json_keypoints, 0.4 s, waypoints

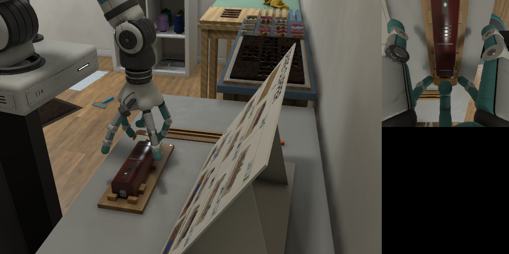R 408 5 888, 0 0 -100, -68 73 0, 97, tips 0 -112 135, 100 -32 139, 21 31 147, 12 -17 94, -35 -11 147. Base. Camera 788 -694 1364, -30 82 -50, 94 34 0
{"arm": {"points": [408.1, 5.1, 1008.4, 448.0, -37.9, 888.4, 367.7, 47.7, 888.4], "thumb": [0.0, -111.6, 134.9], "index": [99.6, -32.1, 138.8], "middle": [21.3, 30.6, 146.6], "ring": [12.2, -17.2, 93.6], "little": [-35.1, -11.2, 147.0]}, "base": [0.0, 0.0, 0.000]}

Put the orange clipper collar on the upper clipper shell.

{"arm": {"points": [408.3, 4.3, 996.2, 447.0, -37.7, 876.1, 369.5, 46.8, 876.3], "index": [99.5, -32.1, 138.9], "middle": [19.5, 29.2, 145.9], "ring": [12.5, -17.1, 93.9], "little": [-33.2, -9.9, 146.3]}, "base": [0.2, 0.4, 0.000]}
